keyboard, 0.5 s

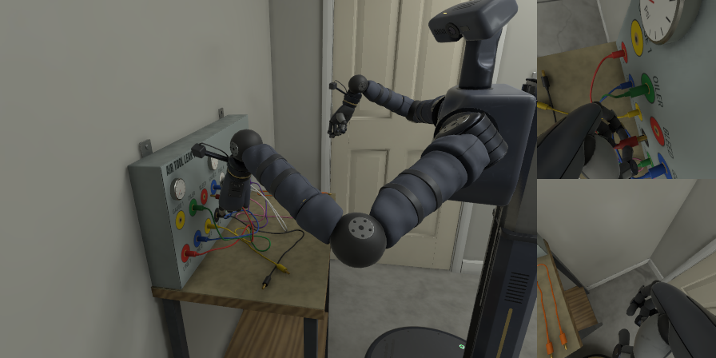R 260 319 1297, -14 85 -50, -40 42 82, 11, tips 17 28 106, 17 66 108, 6 43 74, -10 40 66, -22 39 60. L -141 353 810, -30 44 85, 11 -87 49, 2, tips 18 -34 106, 18 -57 108, 7 -45 63, -10 -43 56, -22 -42 51. Base. Camera 1369, -2 35 94, 100 5 0

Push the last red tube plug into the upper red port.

R> x1 L> a11 f1 w3 k1 q2 l4 x2 thumb 1 -1 -1
